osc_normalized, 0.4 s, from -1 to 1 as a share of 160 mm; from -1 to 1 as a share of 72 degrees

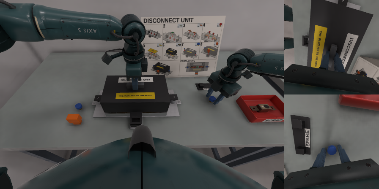R 454 -333 18, -1 0 -100, -93 -38 1, 38. L 444 27 118, 0 1 -100, 100 2 0, 16. Base. Head 0 50. Camera 107 0 459, 64 0 -77, 0 -100 0

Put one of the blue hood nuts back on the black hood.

[-0.002, 0.002, -0.024, 0.000, 0.000, 0.000, 0.73, -0.003, -0.003, -0.056, 0.000, 0.000, 0.000, 0.85, 0.000, 0.000, 0.000, 0.000, 0.000]
